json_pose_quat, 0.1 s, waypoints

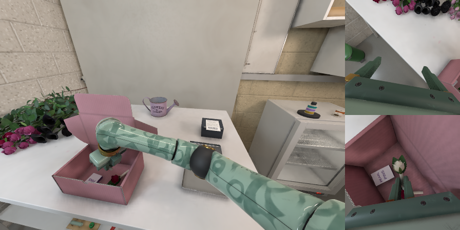R 594 46 957, 34 23 -91, 54 -84 -1, 9. L 618 436 1085, 50 -1 -87, -1 -100 0, 110. Base. Head -24 27. Camera 167 -38 1360, 81 -37 -45, -41 -91 0
{"right": {"position": [0.594, 0.046, 0.957], "rotation": [0.062, -0.938, -0.277, -0.198], "gripper": 0.009}, "left": {"position": [0.618, 0.436, 1.085], "rotation": [0.003, 0.966, -0.002, 0.258], "gripper": 0.110}, "base": [0.000, 0.000, 0.000], "head": [-0.427, 0.467]}

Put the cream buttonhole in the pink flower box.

{"right": {"position": [0.596, 0.046, 0.928], "rotation": [0.062, -0.938, -0.276, -0.201], "gripper": 0.006}, "base": [0.000, 0.000, -0.001], "head": [-0.421, 0.473]}
